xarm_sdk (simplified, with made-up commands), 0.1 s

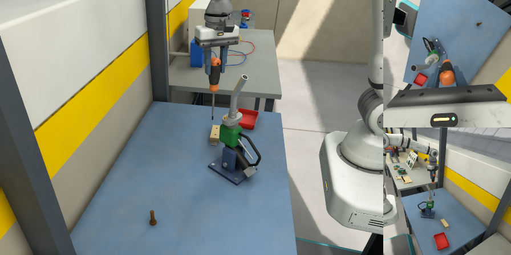R 529 16 413, 0 0 -100, 83 55 0, 33. Base. Camera 383 816 744, 22 -81 -55, -97 -26 0
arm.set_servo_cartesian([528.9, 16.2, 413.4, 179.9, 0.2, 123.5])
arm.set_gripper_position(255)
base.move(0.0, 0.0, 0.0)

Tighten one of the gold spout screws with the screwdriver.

arm.set_servo_cartesian([512.9, -5.8, 434.4, 179.9, 0.2, 147.5])
arm.set_gripper_position(179)
base.move(0.2, 0.0, 0.0)
